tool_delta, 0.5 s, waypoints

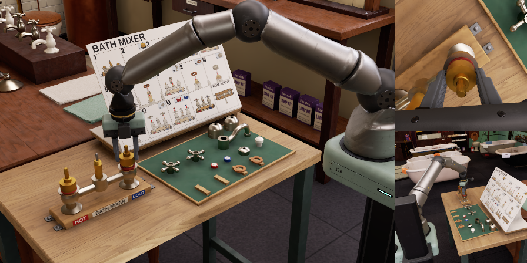R -204 745 1277, 0 100 0, 99 0 15, 40. Base. Camera 1680, -1 47 89, 100 1 0

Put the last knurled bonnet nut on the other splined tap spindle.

R500500500500500611490 B500500500
